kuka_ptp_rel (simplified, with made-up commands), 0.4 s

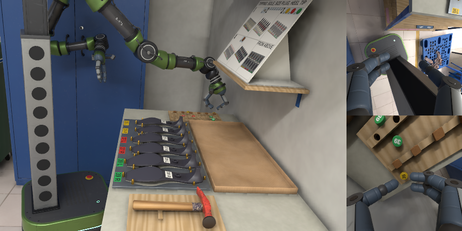R joints 4 38 47 -33 -60 -123, 727 -314 838, 0 0 -100, -64 77 0, 20, tips 0 -19 129, 12 18 130, -12 18 131. L joints -16 -35 138 65 -99 90, 197 27 932, -3 -42 -91, -43 -81 39, 58, tips 0 39 146, 12 -37 147, -12 -37 147. Torso joints 654. Base. Camera -158 -1576 1321, 43 84 -33, 90 -42 9

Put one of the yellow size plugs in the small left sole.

R: PTP_REL {A1 0.03, A2 0.47, A3 -1.44, A4 -0.31, A5 0.84, A6 0.59}
L: GRIP(58.3)
